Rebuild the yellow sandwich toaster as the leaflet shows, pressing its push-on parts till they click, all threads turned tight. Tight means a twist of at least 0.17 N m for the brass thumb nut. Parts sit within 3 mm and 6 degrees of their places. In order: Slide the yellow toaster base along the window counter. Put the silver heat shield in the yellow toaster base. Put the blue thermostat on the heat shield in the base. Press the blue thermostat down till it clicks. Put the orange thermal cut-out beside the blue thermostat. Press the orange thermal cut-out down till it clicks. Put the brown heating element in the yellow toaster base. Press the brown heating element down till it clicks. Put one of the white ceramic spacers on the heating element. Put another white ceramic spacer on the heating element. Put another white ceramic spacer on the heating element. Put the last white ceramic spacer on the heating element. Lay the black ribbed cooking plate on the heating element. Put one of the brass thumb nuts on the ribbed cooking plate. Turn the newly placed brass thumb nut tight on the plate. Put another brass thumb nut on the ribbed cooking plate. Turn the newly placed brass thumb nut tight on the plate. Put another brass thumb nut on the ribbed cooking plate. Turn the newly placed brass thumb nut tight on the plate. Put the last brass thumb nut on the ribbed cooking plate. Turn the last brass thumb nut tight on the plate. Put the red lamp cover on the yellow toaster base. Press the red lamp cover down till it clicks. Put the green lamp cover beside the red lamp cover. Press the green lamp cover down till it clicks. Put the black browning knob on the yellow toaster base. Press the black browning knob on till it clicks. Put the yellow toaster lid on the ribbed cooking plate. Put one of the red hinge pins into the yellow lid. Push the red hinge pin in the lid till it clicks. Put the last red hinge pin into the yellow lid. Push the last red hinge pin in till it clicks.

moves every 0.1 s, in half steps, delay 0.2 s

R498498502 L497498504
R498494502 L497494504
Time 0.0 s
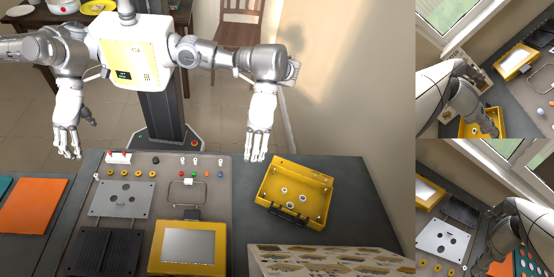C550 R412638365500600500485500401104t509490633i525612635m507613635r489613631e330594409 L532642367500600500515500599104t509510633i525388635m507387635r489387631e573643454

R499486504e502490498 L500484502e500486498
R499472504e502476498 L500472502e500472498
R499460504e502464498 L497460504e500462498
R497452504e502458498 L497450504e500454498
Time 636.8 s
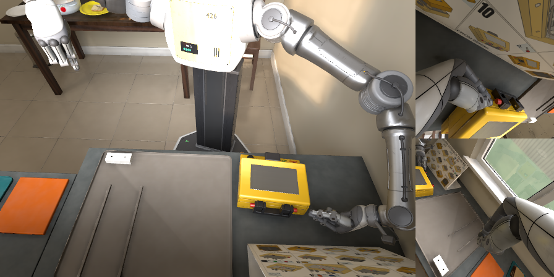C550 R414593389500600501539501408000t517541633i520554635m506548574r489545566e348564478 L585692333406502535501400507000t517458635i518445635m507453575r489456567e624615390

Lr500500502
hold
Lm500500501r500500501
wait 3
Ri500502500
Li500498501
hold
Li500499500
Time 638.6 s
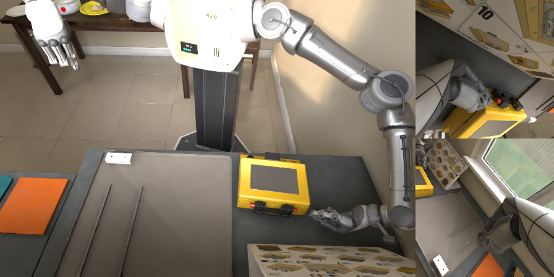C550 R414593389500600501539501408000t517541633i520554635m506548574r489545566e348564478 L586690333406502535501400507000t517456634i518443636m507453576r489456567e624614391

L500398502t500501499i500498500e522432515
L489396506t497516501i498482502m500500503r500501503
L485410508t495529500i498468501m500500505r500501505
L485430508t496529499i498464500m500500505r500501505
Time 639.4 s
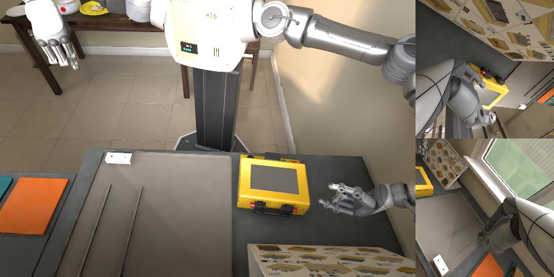C550 R414593389500600501539501408000t517541633i520554635m506548574r489545566e348564478 L585659333406502535500400507040t512488634i516410636m507453580r489456571e633593398

Ri500502500 Lt500499500
Rt500498500i500507502 Li500501500
Rt497483501i498523504m500499503r500499503
Rt495471500i498535502m500499506r500499505
Rt496472499i497535499r500499505
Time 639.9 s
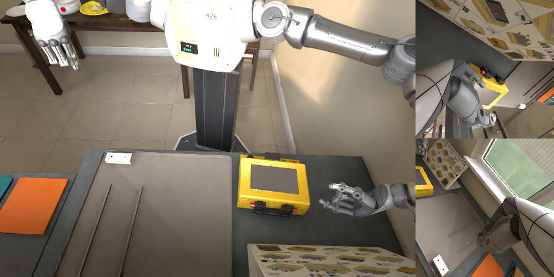C550 R414593389500600501539501408000t517540633i520556636m506548574r489545566e348564478 L585659333406502535501400507039t512488634i516411636m507453580r489456571e632593398

Rt497484499i498518497
hold
Rt500499500i500499499
Rt500501500
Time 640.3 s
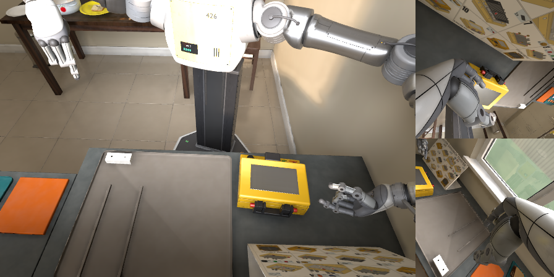C550 R414593389500600501539501408041t512511633i517591637m506546580r489544571e348564478 L585659333406502535501400507039t512487634i516411636m507453580r489456571e632593398

hold
Ri499499500
Rt500501501
hold
Rt500501500
Rt500502500i500499500
Rt500501500
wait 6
R497500504
R495500503
hold
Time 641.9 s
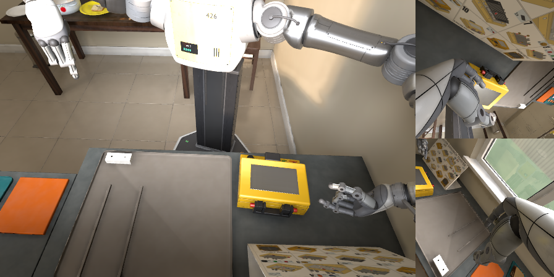C550 R414593389500600501539501408039t512513634i516589636m506547580r489543571e348564478 L585659333406502535501400507039t512487634i516411636m507453580r489456571e632593398

hold
R500498502
hold
hold
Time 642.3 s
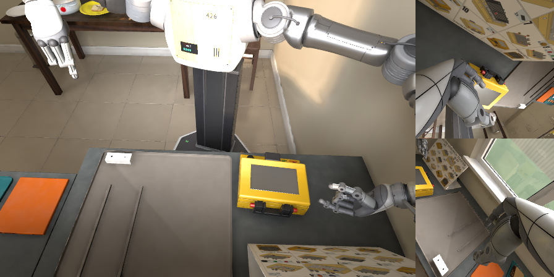C550 R413593389500600501539501408039t512513634i516589636m506547580r489543571e348564478 L585659333406502535501400507039t512487634i516411636m507453580r489456571e632593398

hold
hold
hold
hold
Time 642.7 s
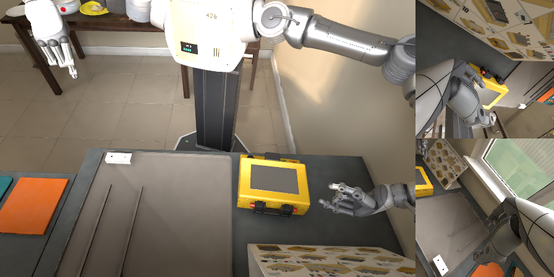C550 R413593389500600501539501408039t512513634i516589636m506547580r489543571e348564478 L585659333406502535501400507039t512487634i516411636m507453580r489456571e632593398

hold
hold
hold
hold
